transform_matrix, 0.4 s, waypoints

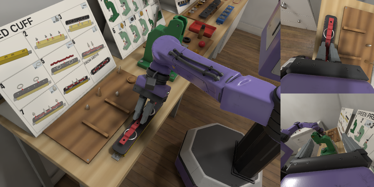R 563 -84 276, 2 100 -7, 98 -3 -22, 94. L 425 467 59, 6 49 -87, 99 -12 0, 16. Camera 303 858 574, 23 -67 -71, -91 -41 10
right matrix: 0.217 0.976 0.018 0.563 0.065 -0.033 0.997 -0.084 0.974 -0.216 -0.070 0.276; gripper: 0.094
left matrix: 0.105 0.992 0.064 0.425 0.863 -0.123 0.490 0.467 0.495 0.004 -0.869 0.059; gripper: 0.016

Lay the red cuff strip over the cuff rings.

left matrix: 0.105 0.992 0.063 0.425 0.863 -0.122 0.490 0.467 0.494 0.003 -0.869 0.053; gripper: 0.000
